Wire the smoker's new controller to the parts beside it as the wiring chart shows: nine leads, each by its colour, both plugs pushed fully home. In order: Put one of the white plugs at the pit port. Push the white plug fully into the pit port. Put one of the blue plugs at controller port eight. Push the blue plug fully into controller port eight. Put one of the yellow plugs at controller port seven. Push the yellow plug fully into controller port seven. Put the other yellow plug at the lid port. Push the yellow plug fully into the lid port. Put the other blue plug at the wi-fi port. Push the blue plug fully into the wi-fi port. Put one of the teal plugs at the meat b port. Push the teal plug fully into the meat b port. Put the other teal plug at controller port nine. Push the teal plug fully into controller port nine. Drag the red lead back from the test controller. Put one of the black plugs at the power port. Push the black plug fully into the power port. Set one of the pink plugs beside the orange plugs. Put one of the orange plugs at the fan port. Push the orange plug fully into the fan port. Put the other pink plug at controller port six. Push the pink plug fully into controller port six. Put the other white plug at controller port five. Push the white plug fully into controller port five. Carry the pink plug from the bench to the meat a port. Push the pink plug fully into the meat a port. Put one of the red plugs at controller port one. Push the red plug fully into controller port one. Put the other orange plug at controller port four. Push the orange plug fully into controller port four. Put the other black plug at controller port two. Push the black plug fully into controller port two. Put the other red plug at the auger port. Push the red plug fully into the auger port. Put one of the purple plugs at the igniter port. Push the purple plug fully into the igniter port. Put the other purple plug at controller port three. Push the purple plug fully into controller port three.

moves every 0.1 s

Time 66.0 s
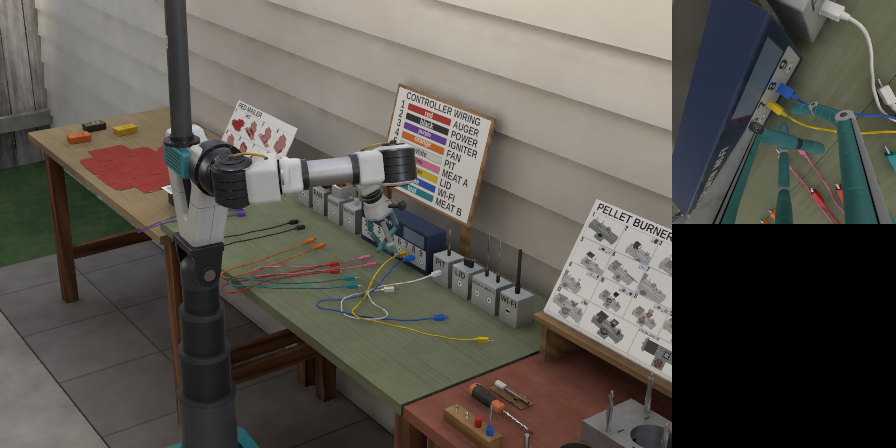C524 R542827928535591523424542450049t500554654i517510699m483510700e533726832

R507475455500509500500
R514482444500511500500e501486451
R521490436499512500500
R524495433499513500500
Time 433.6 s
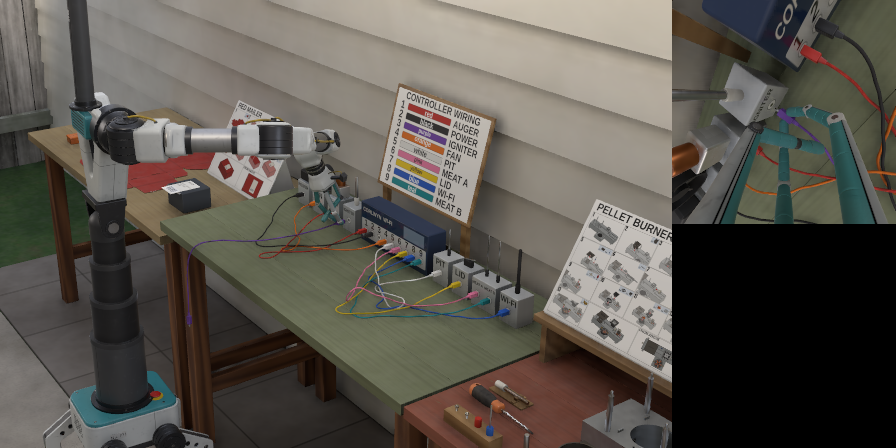C524 R501831992535591524425542449038t500553654i509505701m489506701e456732895

hold
hold
hold
R500499501
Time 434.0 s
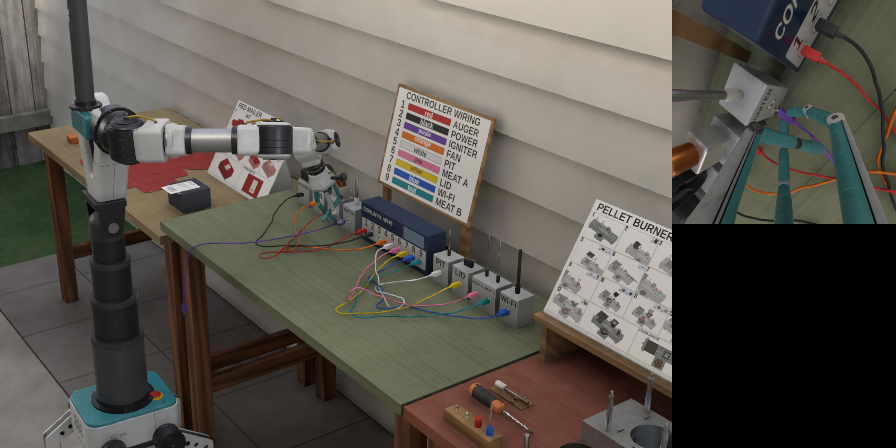C524 R501831992535591524425542449038t500553654i509505701m489506701e456732895

R502499502500501500500
R504499503
R505499504
R506498505
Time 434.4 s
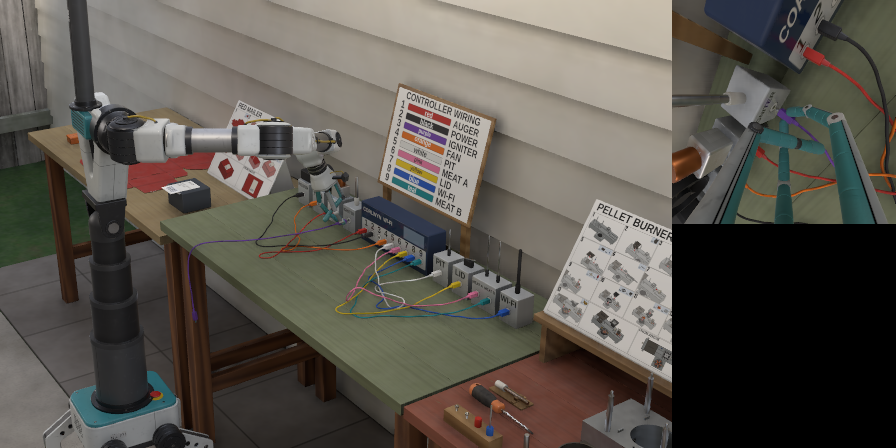C524 R503831993535591523425542449038t500553654i509505701m489506701e456732896

R506497505
R506496506
R507496506
R507497506
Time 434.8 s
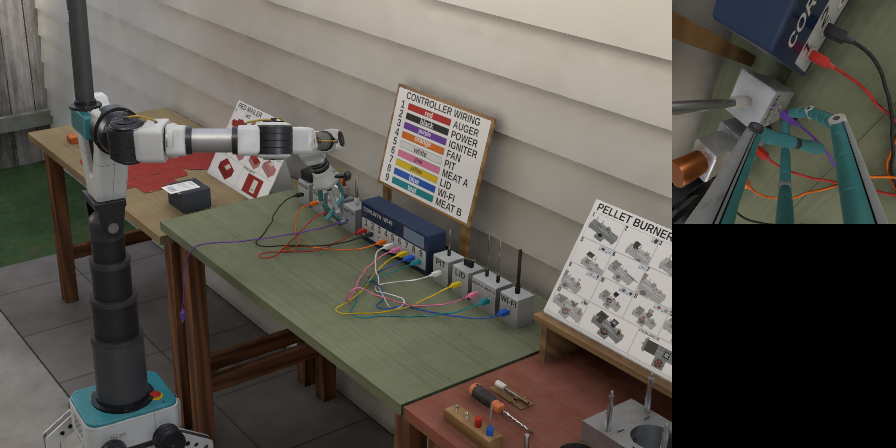C524 R504831994535591523425542449041t500553654i509509701m489510702e456732898

R506497505
hold
hold
R500500501
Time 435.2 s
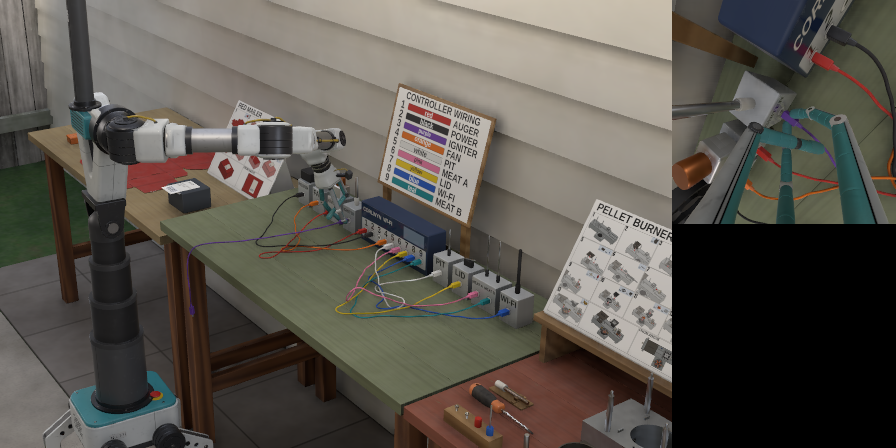C524 R505830995535591523424542449043t500553654i509512701m489512702e456733899

R498501500
R498501499
hold
hold
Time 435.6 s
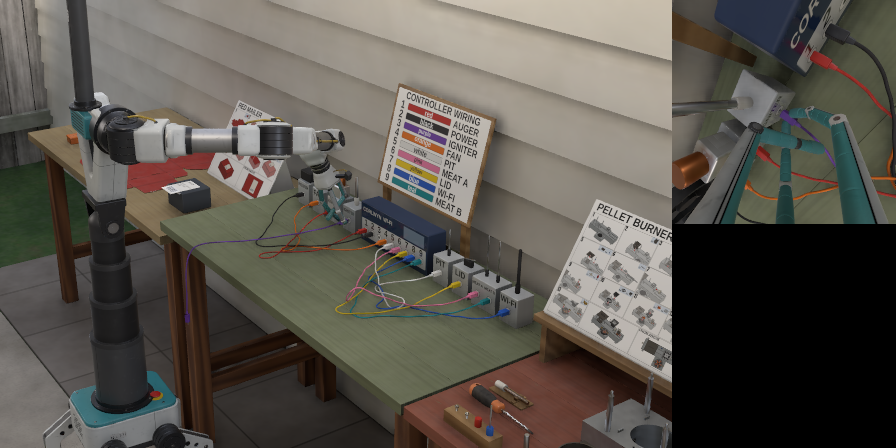C524 R505831995535591523425542450041t500553654i509510701m489510702e456733898

hold
hold
hold
hold
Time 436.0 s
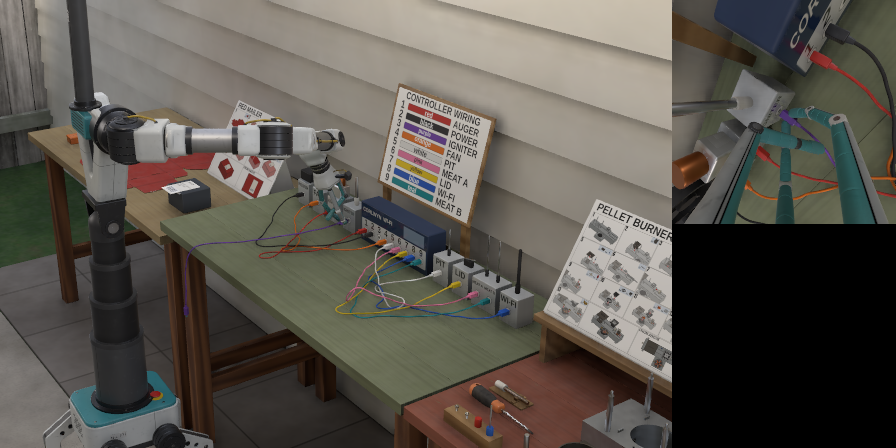C524 R505831995535591523425542450041t500553654i509510701m489510702e456733898

hold
hold
hold
hold
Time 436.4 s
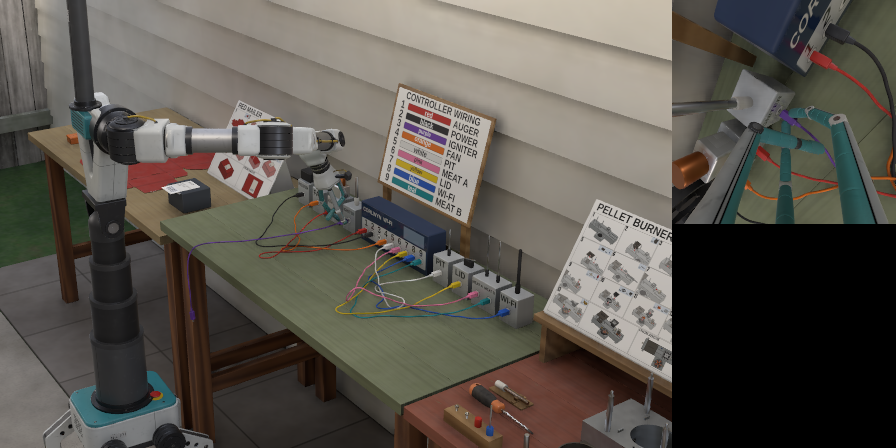C524 R505831995535591523425542450041t500553654i509510701m489510702e456733898

hold
hold
hold
hold
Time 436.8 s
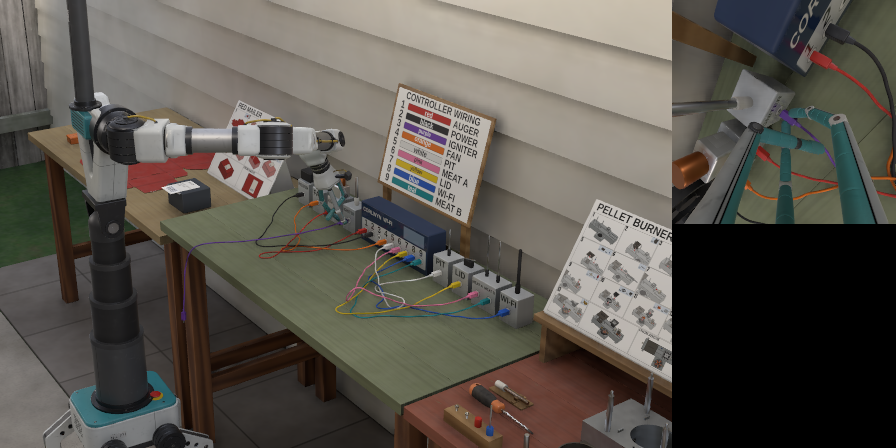C524 R505831995535591523425542450041t500553654i509510701m489510702e456733898

hold
hold
hold
hold
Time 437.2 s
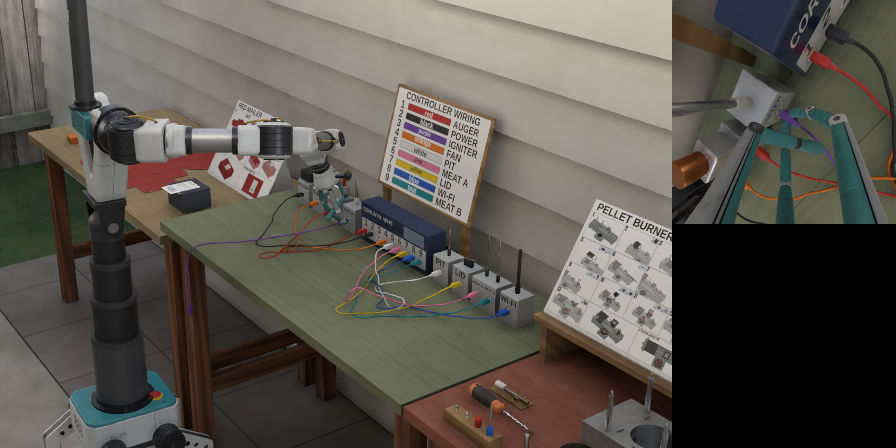C524 R505831995535591523425542450041t500553654i509510701m489510702e456733898

hold
hold
hold
Ri504502500m496502500
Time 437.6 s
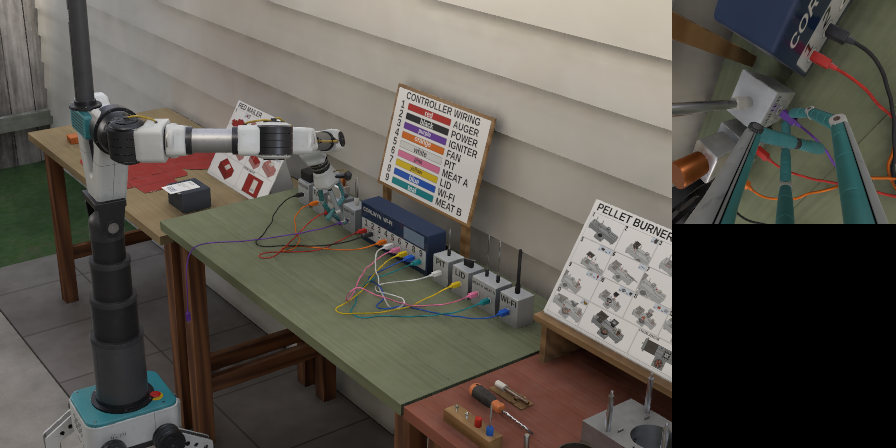C524 R505831995535591523425542450041t500553654i509510701m489510702e456733898

Ri507504500m493504500
hold
Rm495503500
Ri501499500m499499499
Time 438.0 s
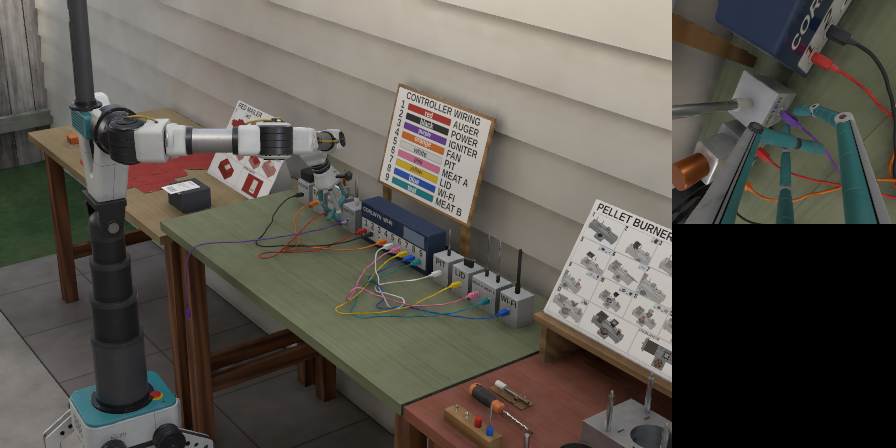C524 R505831995535591523425542450052t500553654i516513701m482514702e456733898

Ri500497499m501497499
Ri501497499m501496499
Rm501498499
Rm500499499
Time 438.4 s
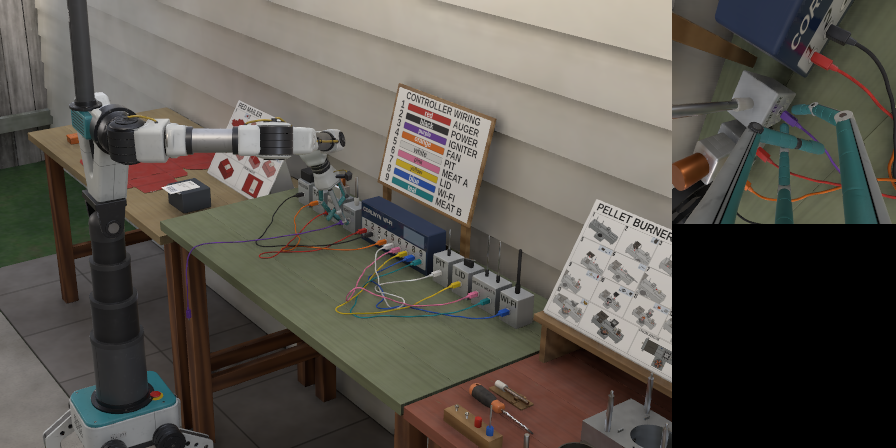C524 R505831995535591523425542450049t500553654i517510700m483510700e456733898

hold
hold
hold
hold
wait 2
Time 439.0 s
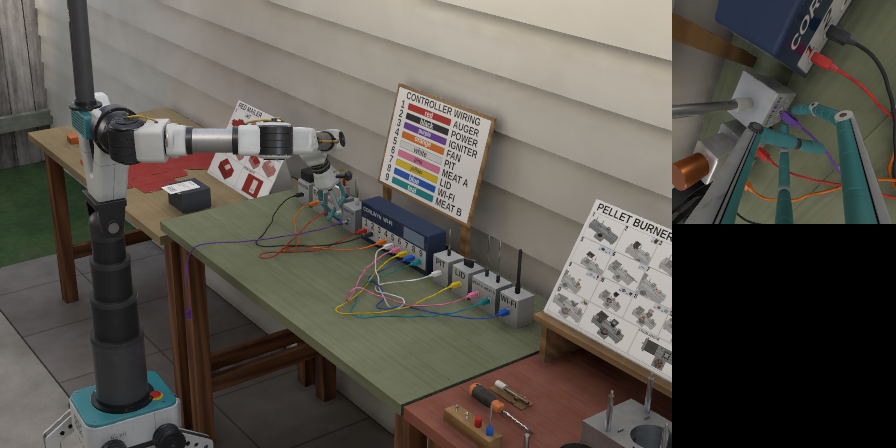C524 R505831995535591523425542450049t500553654i517510700m483510700e456733898

R492499497
R486500494
R482502492500499500500e500497490
R483503492e500497491
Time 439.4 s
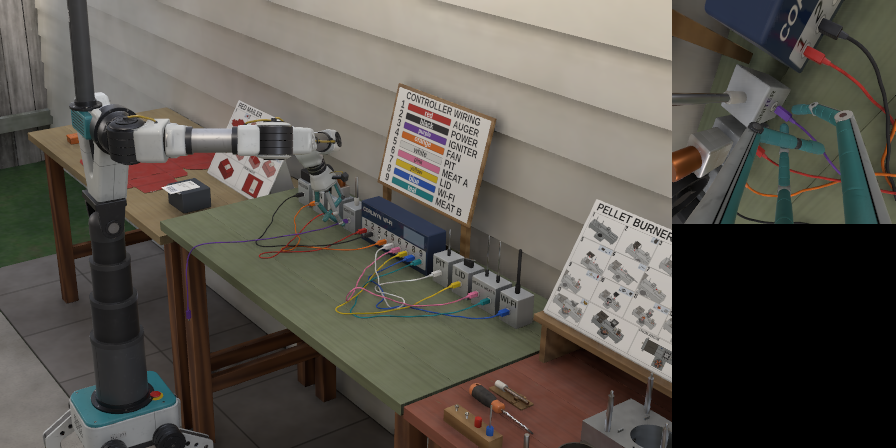C524 R502831993535591524425543449049t500553654i517510700m483510700e456732896

R488502494
R493501497
hold
hold
hold
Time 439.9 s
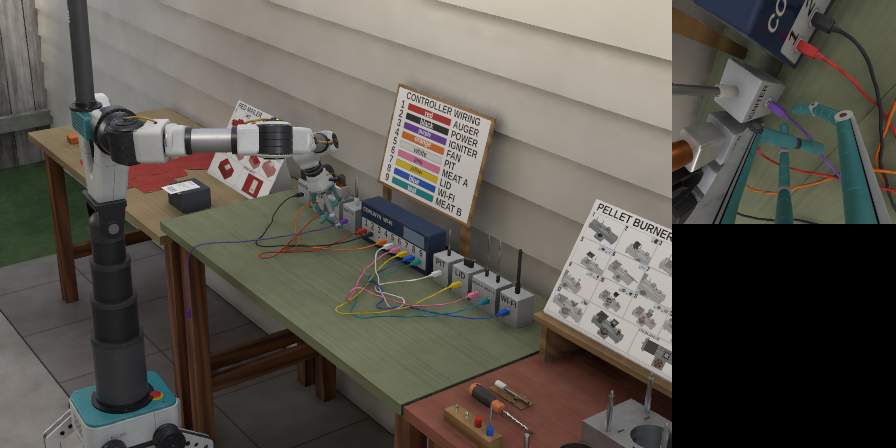C524 R500832992535591524425542449049t500553654i517510700m483510700e456731895

Ri486491498m514491498
hold
hold
Ri494497499m506497499
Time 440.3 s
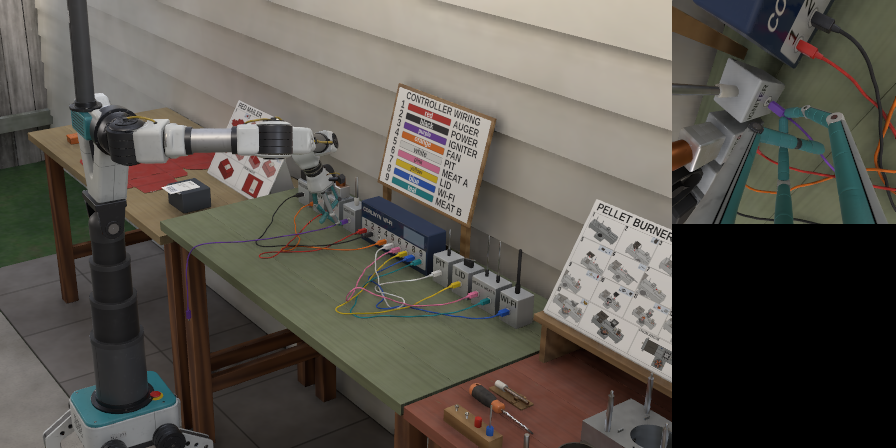C524 R500832992535591524425542449033t500553654i507503699m493503699e456731895

Ri491496497m510496498
Ri487495495m513495496
Ri484494493m516495494
Ri482493492m517495493
Ri480493491m518495491
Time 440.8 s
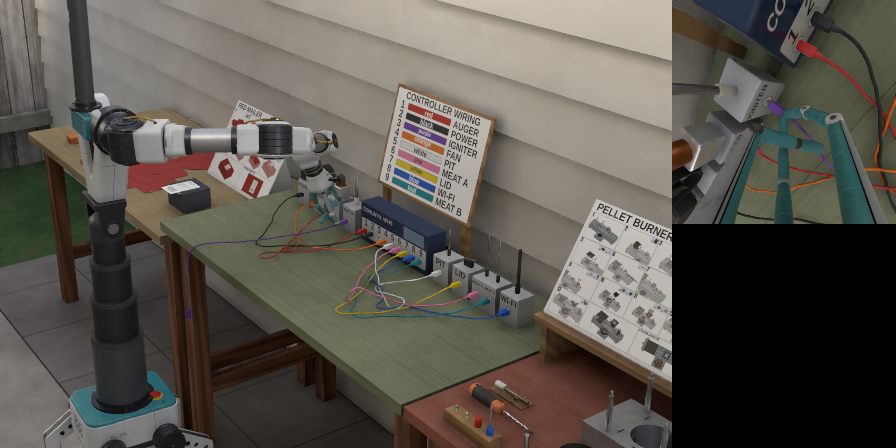C524 R499832992535591524425542449030t500553654i506502699m495502699e456731895

Ri478493490m519495491
hold
hold
R502497502
R504496503
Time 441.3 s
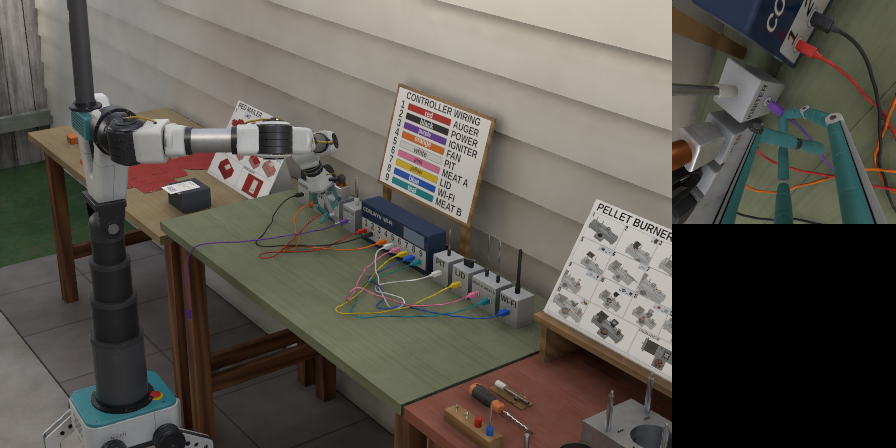C524 R500832992535591524425542449030t500553654i505502698m494502699e456731895

R507495504
R508495506
R509495507i498497499m505497498
R509496508i498492498m508493497
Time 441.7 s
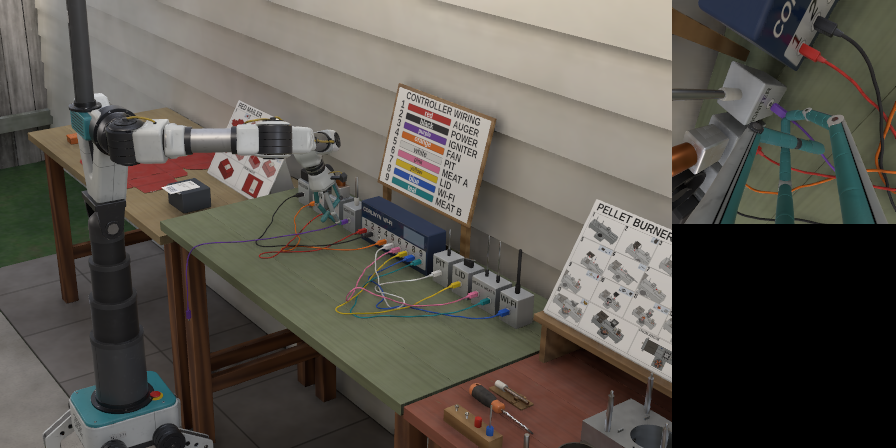C524 R501831992534591523425541449036t500553654i505508699m494508699e456731896

R509497507i496486497m511488495
R507498505501500499500i493479494m513481492
Ri490473492m514476491
R505499504i488473491m513473489
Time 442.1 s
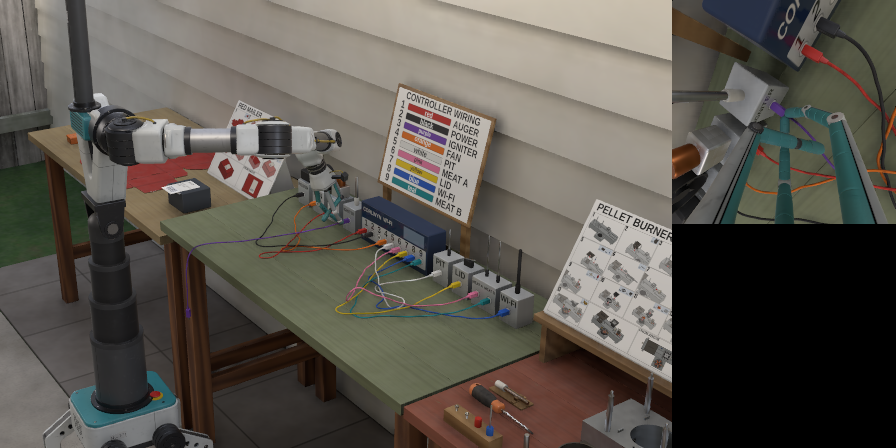C524 R501831993534591523425541449031t500553654i508503699m496503698e456732896

R501501501
R498501499
R499500500
R500499501
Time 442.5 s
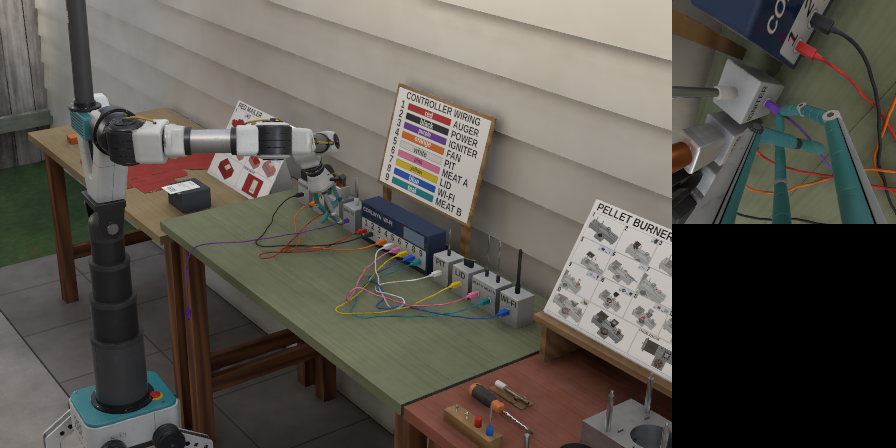C524 R500832991534591523425541449034t500553654i507494698m494494697e456732895

hold
hold
hold
hold
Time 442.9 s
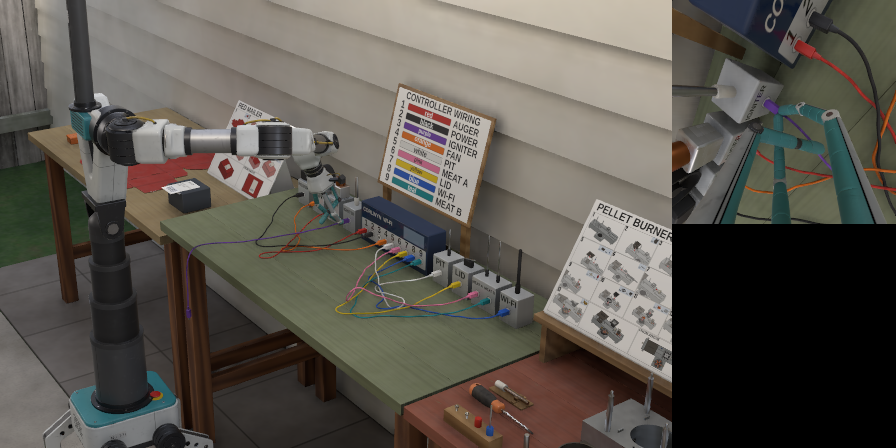C524 R499833991534591523425541449035t500553654i507493697m494493697e456732895

hold
hold
hold
Ri514508502m487508502
Ri515508502m485508502
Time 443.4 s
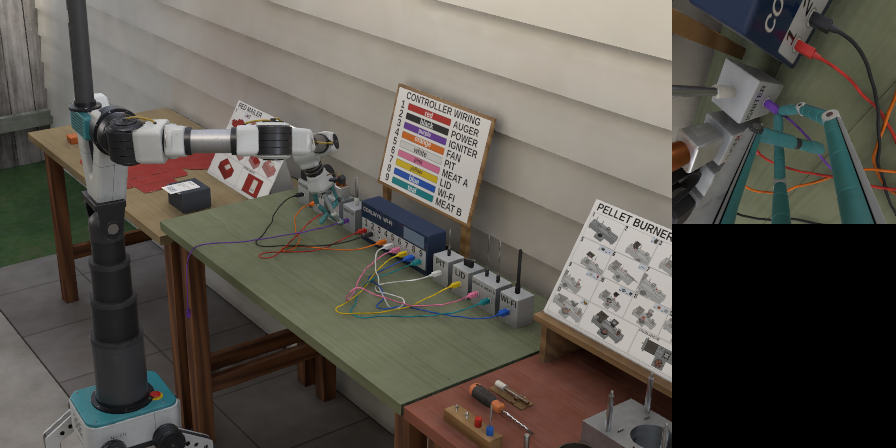C524 R500832991534591523425542449034t500553654i507494697m494494696e456732895

Ri516508502m484508502
Ri510508501m487509502
Ri499506501m499506501
Ri494505500m505505501
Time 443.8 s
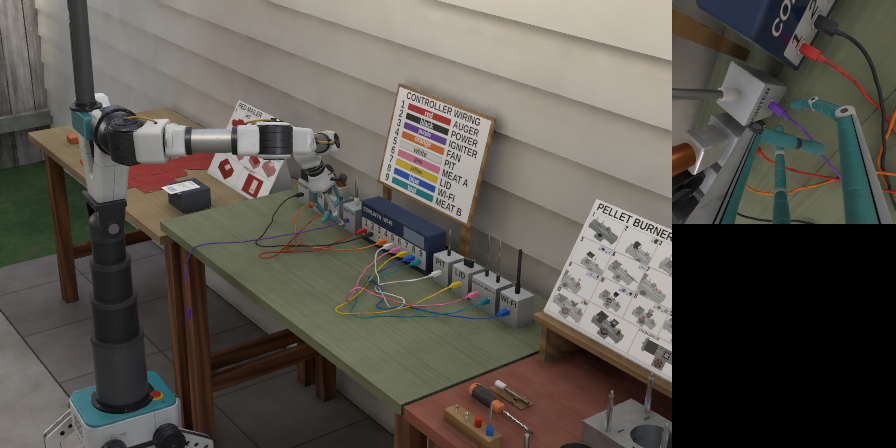C524 R501832992535591524425542449055t500553654i523505700m476506699e456732895

Ri493503500m508502500
Ri496502500m505502500
Ri498501500
hold
hold
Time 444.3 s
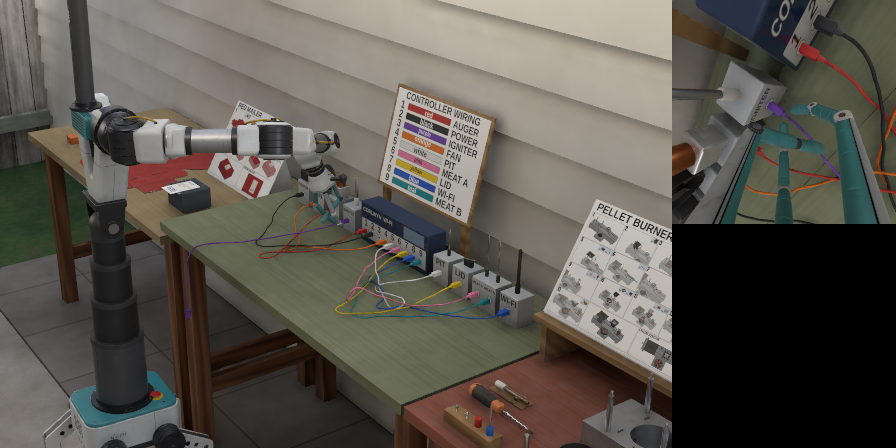C524 R501832992535591524425542449047t500553654i516509700m484509699e456732895

R496490499
R492482497
R482473493499502501500
R472470490499505503500
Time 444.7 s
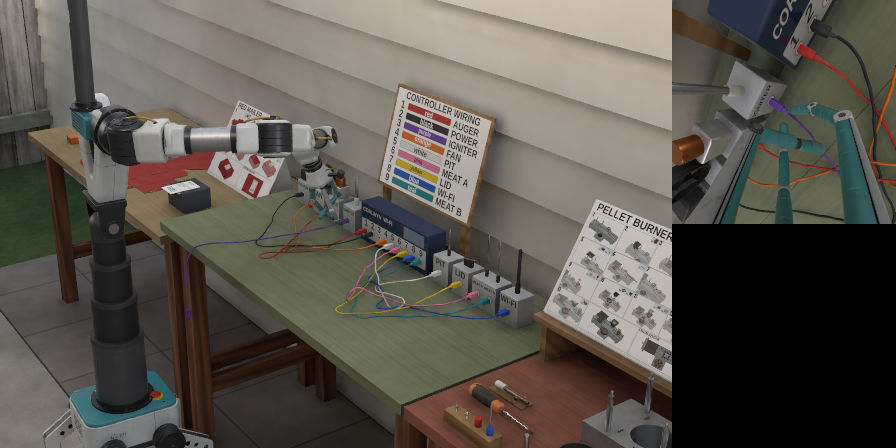C524 R498827991535591524425542450047t500553654i516509700m484509699e456729893

R457474487498507505500
R446481486498509506500e498483490
R437489485497509507500e498485491
R434494485497510507500e498487495
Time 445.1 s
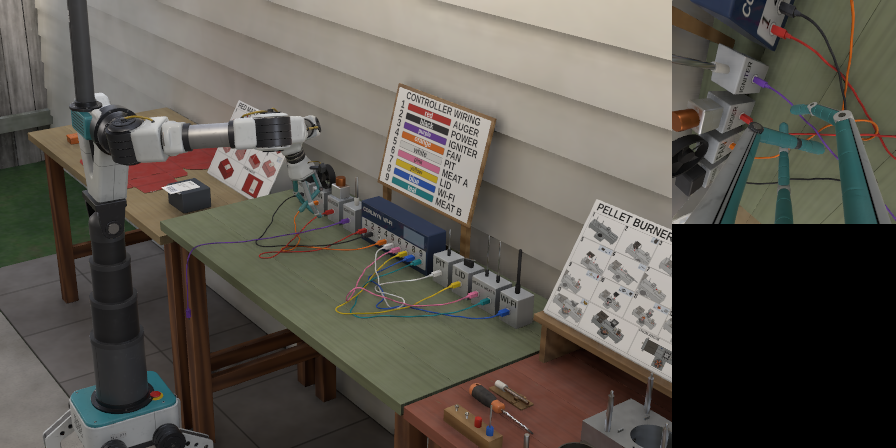C524 R482822986531593519418536456047t500553654i516509700m484509699e455724889

R432498485497509508500
R432500485497510507500
R432500484496510508500
R432499484496510507500
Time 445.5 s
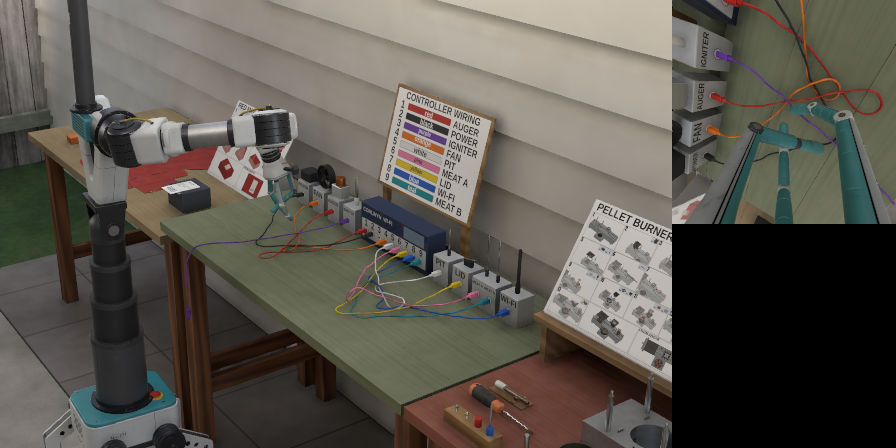C524 R461822981526596513411529464047t500553654i516509700m484509699e455721889

R432500484497509508500
R432500484497509507500e501499506
R432500484497509507500e501500509
R432500484497509507500e501499512
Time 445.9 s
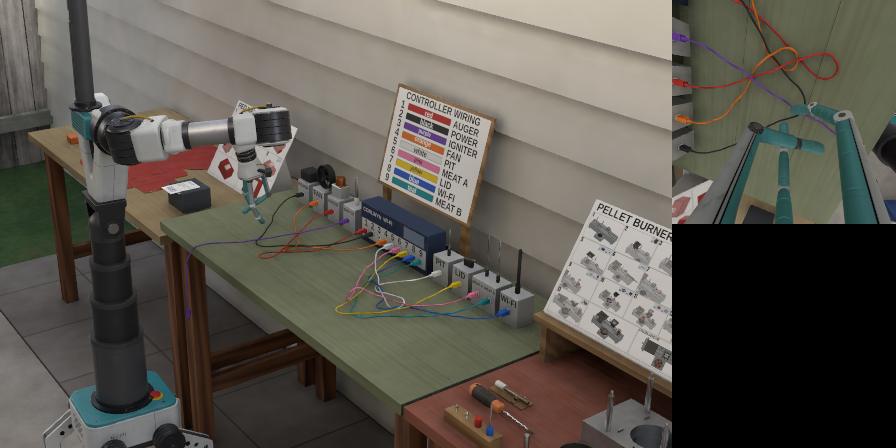C524 R440822975520598508406521473047t500553654i516509700m484509699e455721891

R431501485497510507500e501503515
R432501484497510508500e500503517
R433501484497510508500
R436502485497509507500
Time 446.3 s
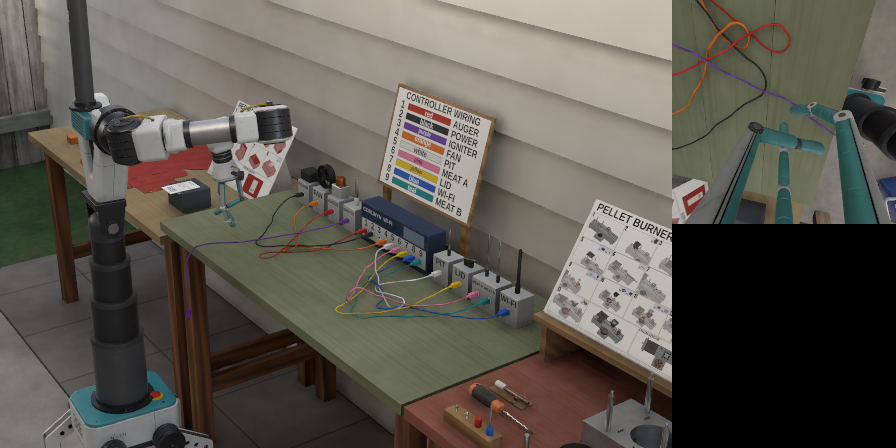C524 R419823970513599504402513482047t500553654i516509700m484509699e455721897

R443506487498507506500
R452509490498505504500
R465512493
R476512495
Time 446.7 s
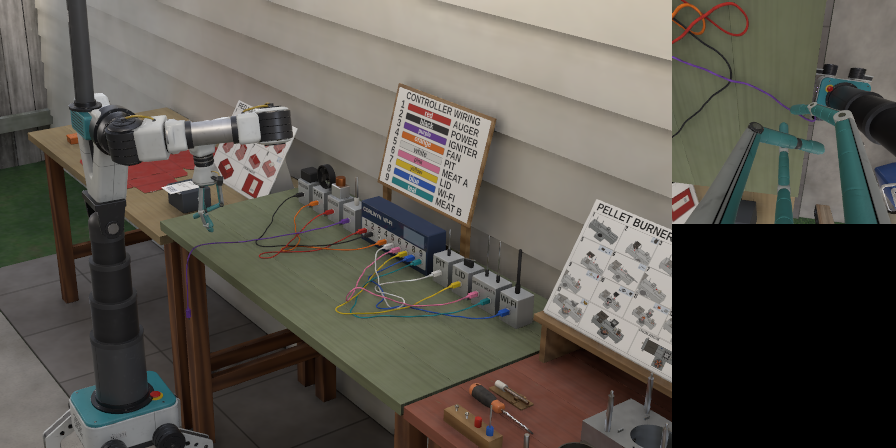C524 R404826967509600501401509487047t500553654i516509700m484509699e455725904

hold
R493504499
hold
hold
hold
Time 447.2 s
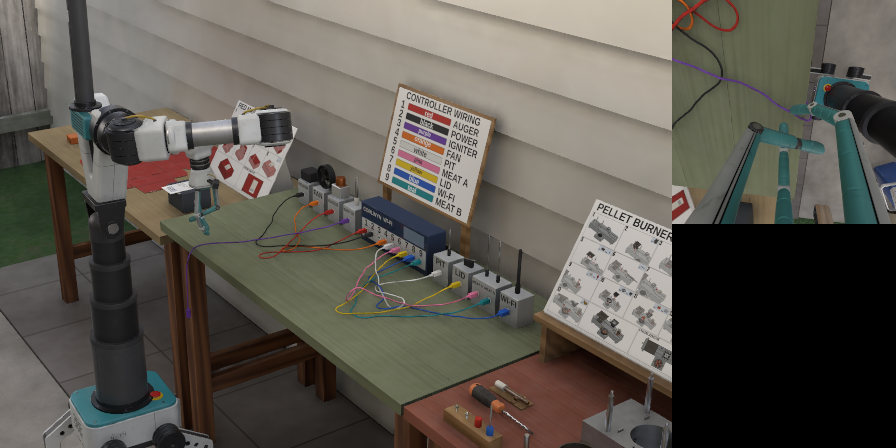C524 R402828966508600501401509488047t500553654i516509700m484509699e455727907

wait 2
R499509502
R500520503e500511503
R500529503e499517506
R500532503e499519506
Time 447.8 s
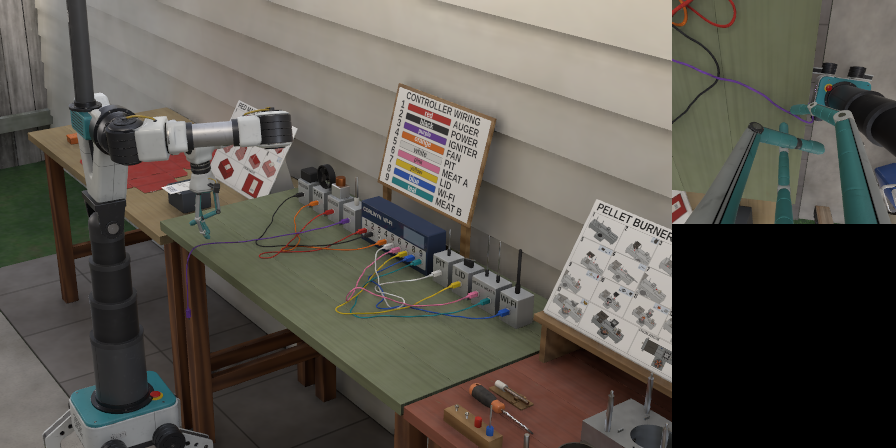C524 R402832967508600501401508488047t500553654i516509700m484509699e455729908

R499527502
R499520501
hold
R499504501500499499500
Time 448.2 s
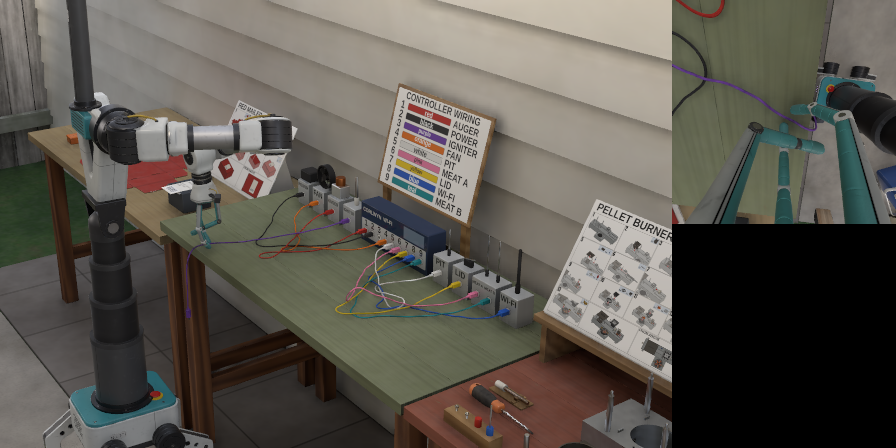C524 R402840967508600501401508488047t500553654i516509700m484509699e455734910

hold
hold
R498500500500500500500
hold
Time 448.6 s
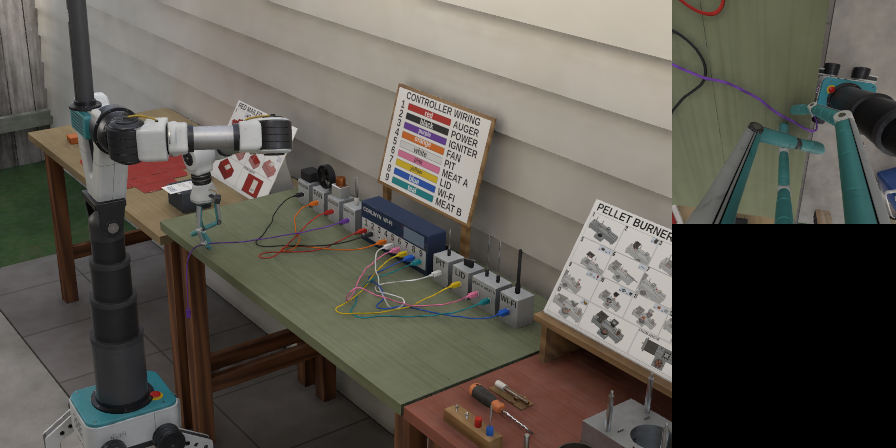C524 R402840967509600501401509487047t500553654i516509700m484509699e455734910

Ri490495500m510494500
R499499500i487493498m513493498
hold
hold
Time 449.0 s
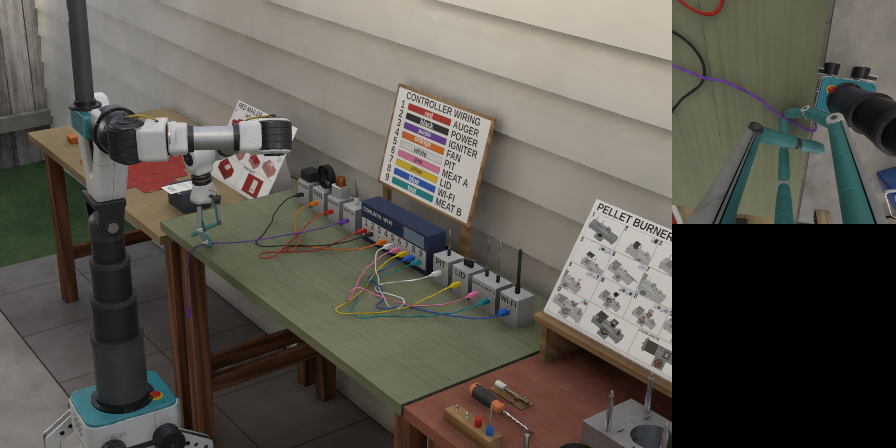C524 R402840967509600501401509487031t500553654i506503699m494503698e455734910

hold
hold
hold
hold
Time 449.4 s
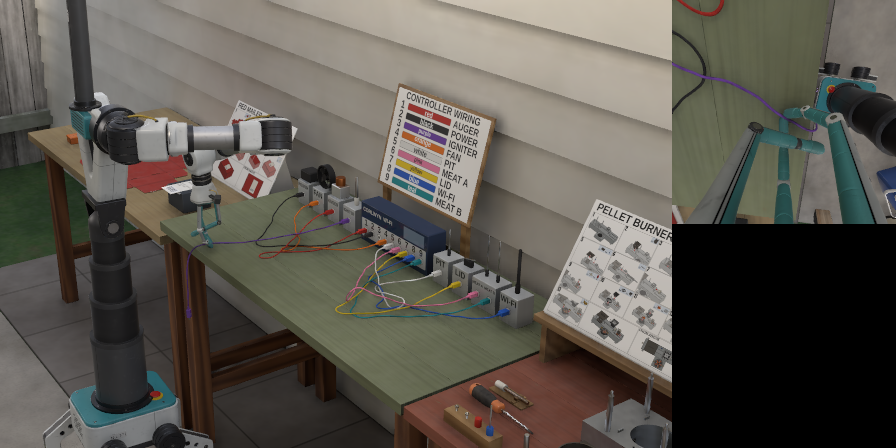C524 R402840967509600501401509487031t500553654i506503699m495502698e455734910

hold
hold
R499492500
R501484500
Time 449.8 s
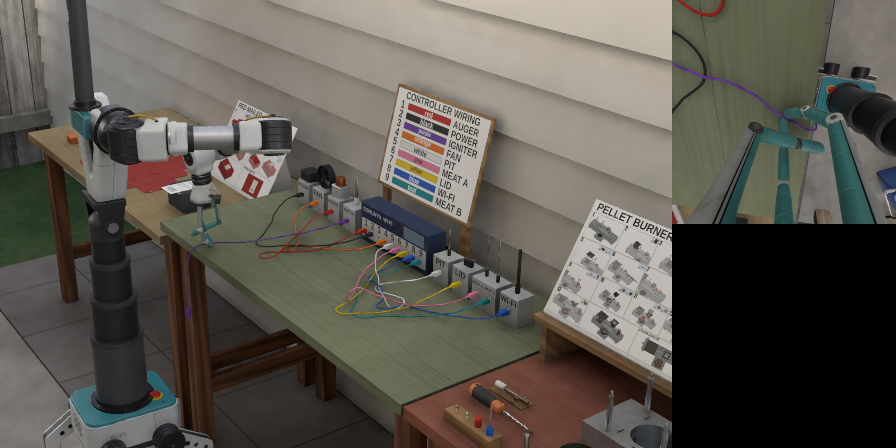C524 R402839967509600501401509487031t500553654i506503699m495502698e455734910

R502473499
R504466498500499500500
R504462497500498499500
R504460498500497499500e500472483
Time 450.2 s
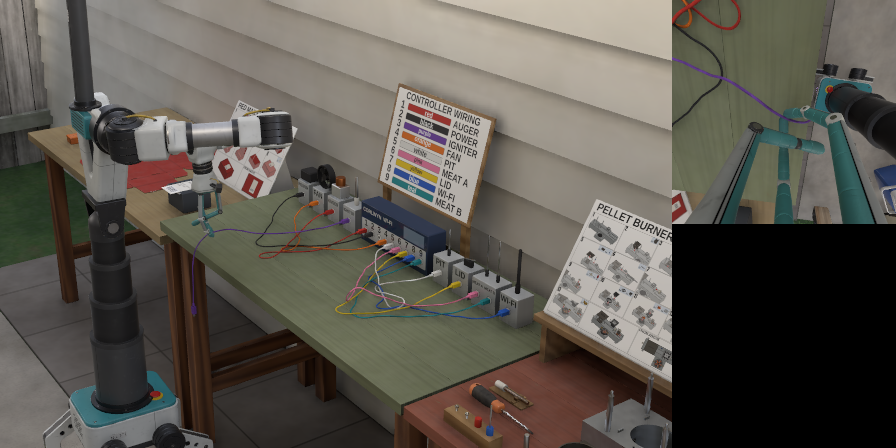C524 R404830966509600502401509486030t500553654i506502699m495502698e455728906

R505459498500497499500e498471484
R506459499500497499500e498471482
R507459498500496499500
R508459499500496499500
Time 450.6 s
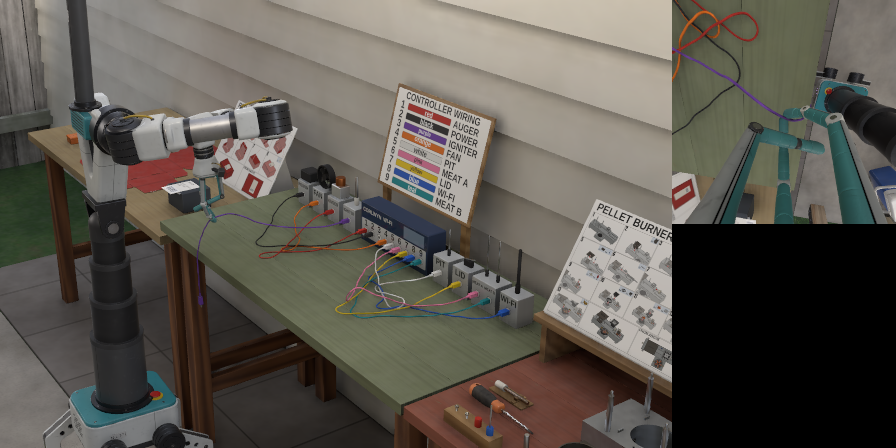C524 R406817966510599502402510482030t500553654i505502699m495502698e455719902

R509460499500496500500
R510460499500496500500
R511460499500496499500
R511461499
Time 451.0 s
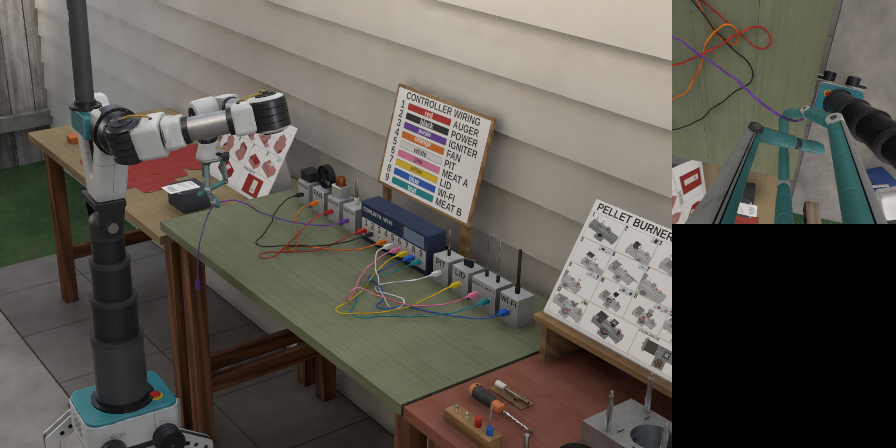C524 R410805965510599503403511478030t500553654i505502699m495502698e454713895

R512461500500497499500e494480479
R513461501500497499500
R515461501500496499500
R515461500500496499500
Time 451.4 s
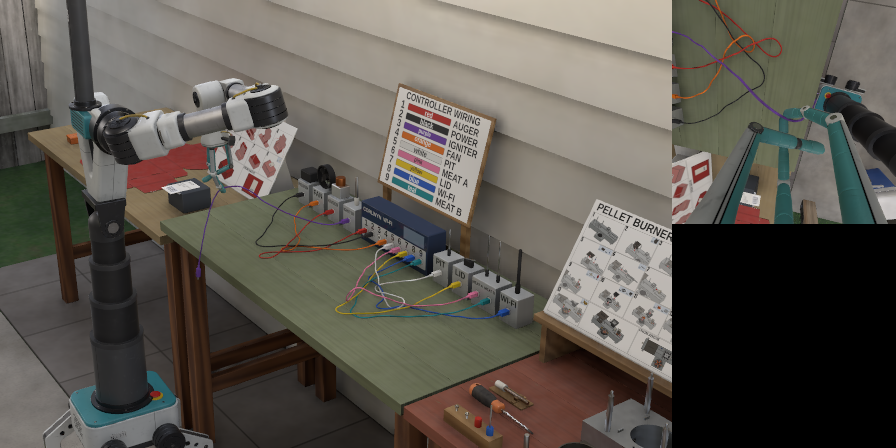C524 R415793965511599504404512475030t500553654i505502699m495502698e452707889

R516463500500496499500
R517463500500496499500
R518463501500496499500
R519463501500496499500
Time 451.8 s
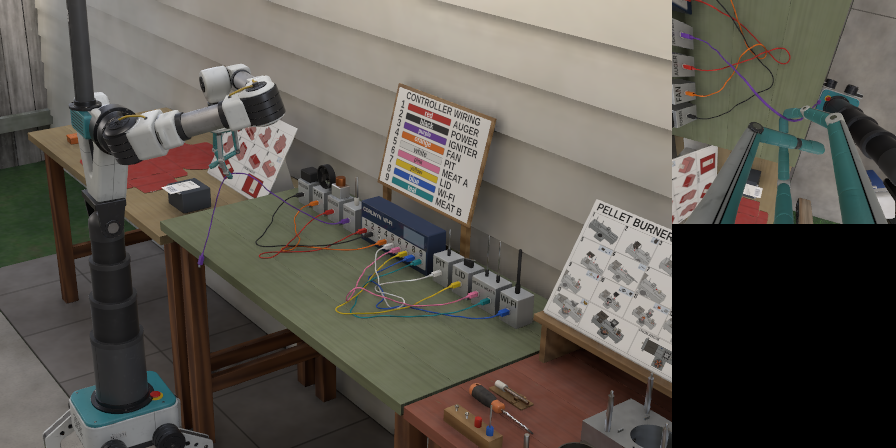C524 R421782965512599504405512470030t500553654i505502699m495502698e451703884

R520464501500496499500
R521466500
R523467500500497499500
R524468498500497499500e494494483
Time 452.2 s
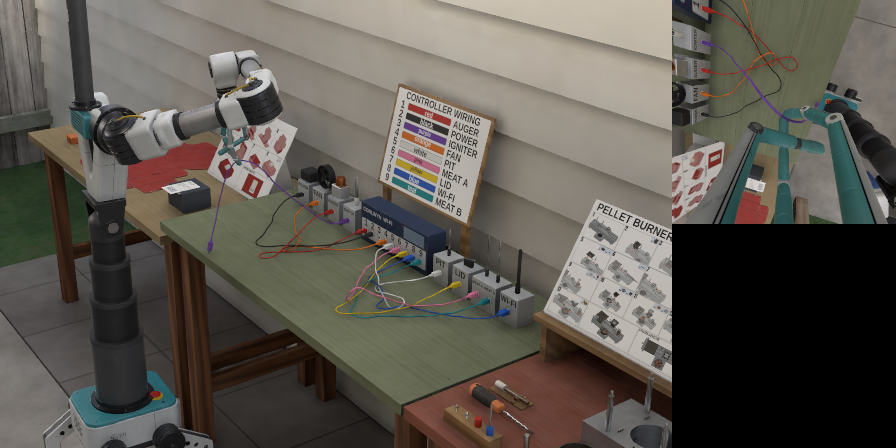C524 R428771965512599505406513467030t500553654i505502699m495502698e449701880

R526469497500496499500e493493483
R526470495500496499500
R527472494500497499500
R529473492500497499500
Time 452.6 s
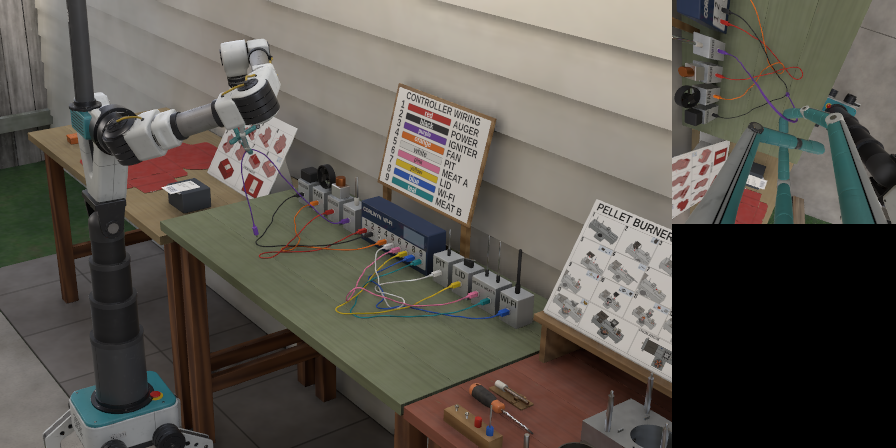C524 R437763964512599505408514463030t500553654i505502699m495502698e447699875

R530475491
R530477489
R524482491
R518486493
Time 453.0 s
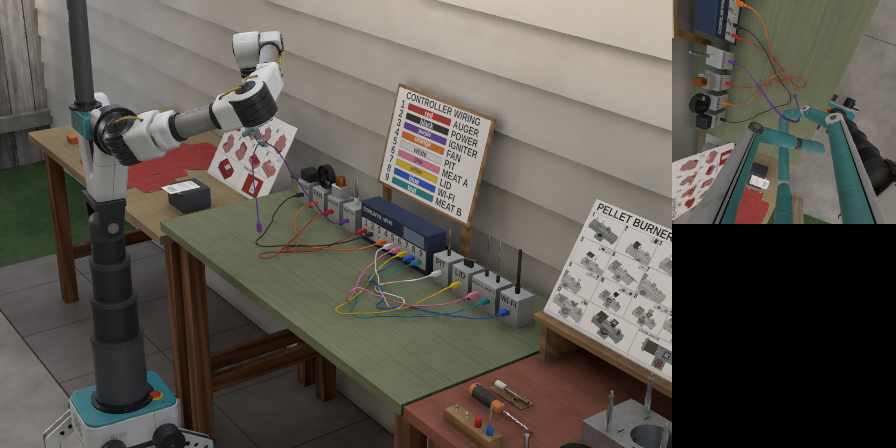C524 R446756961512599506408514462030t500553654i505502699m495502698e446699871

hold
hold
hold
hold
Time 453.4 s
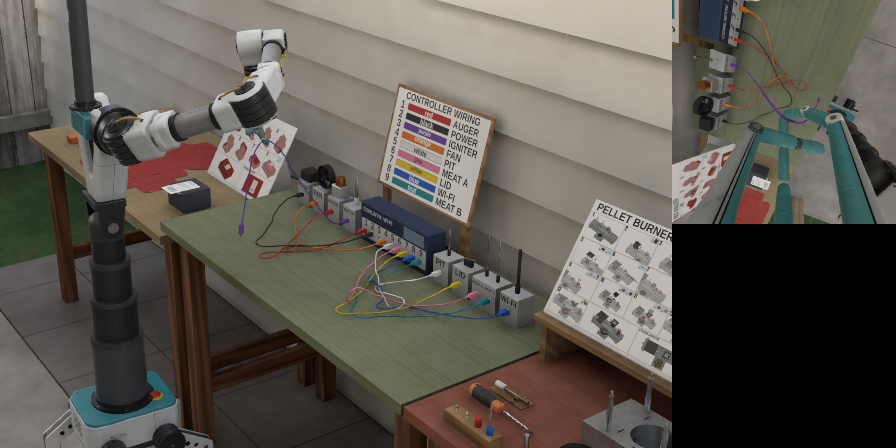C524 R448755960513599506408514462030t500553654i505502699m495502698e446699870

hold
hold
hold
hold
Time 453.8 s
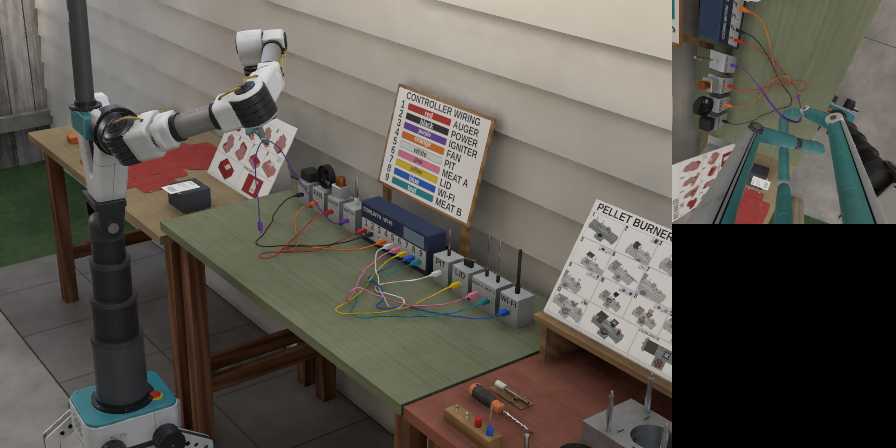C524 R448755960513599506408514462030t500553654i505502699m495502698e446699870

hold
hold
hold
hold
